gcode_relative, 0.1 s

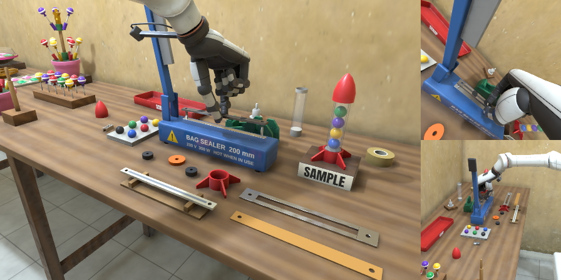R 644 -298 109, -1 -21 -98, 100 -6 0, 0, tips 22 52 177, 23 83 178, 9 62 93, -13 58 84, -29 55 77. Base. Camera 59 -600 344, 79 45 -42, 49 -87 0

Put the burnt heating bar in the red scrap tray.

G91 G1 X-0.1 Y0.0 Z0.5
